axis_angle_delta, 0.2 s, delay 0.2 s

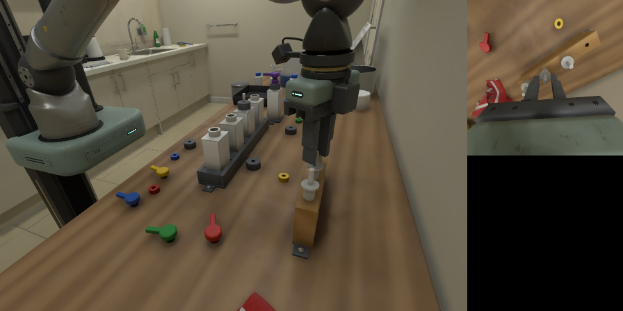R 714 -54 134, 1 0 -100, 51 86 0, 24. Base. Camera 730 -422 330, -35 80 -49, 93 37 -7

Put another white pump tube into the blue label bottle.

position: 0.0 0.0 -1.2; rotation: 0.23 0.50 0.84 0.4; gripper: 1.3
base: 0.0 0.0 0.0
